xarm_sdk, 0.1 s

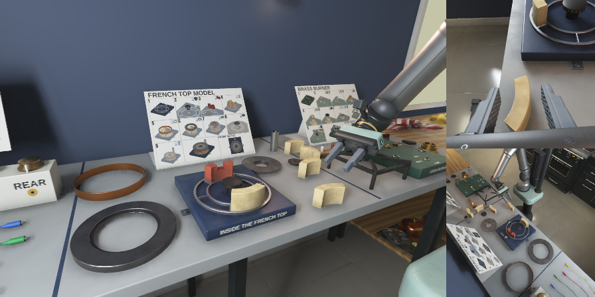R 370 130 977, -9 80 -60, 99 11 0, 47. Base. Camera -44 668 1236, 85 -39 -34, -42 -91 1
arm.set_servo_cartesian([370.1, 130.2, 976.7, -179.7, -53.2, 96.3])
arm.set_gripper_position(364)
base.move(0.0, 0.0, 0.0)

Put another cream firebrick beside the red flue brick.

arm.set_servo_cartesian([369.2, 135.4, 971.8, -179.9, -53.1, 96.7])
